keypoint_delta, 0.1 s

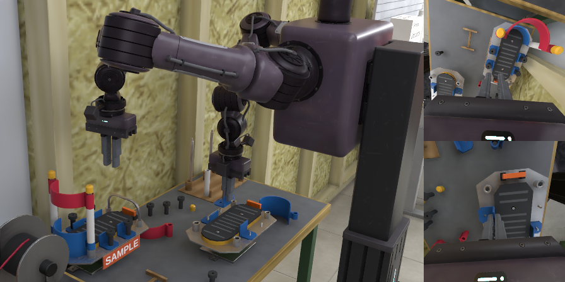R 79 642 1322, 0 100 0, 83 0 -55, 2. L -213 482 1151, 0 100 0, -92 0 39, 13. Base. Camera 760, 2 34 94, 100 -5 0

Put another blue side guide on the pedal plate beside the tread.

R500508500503500497496501503 L500500500 B500500500
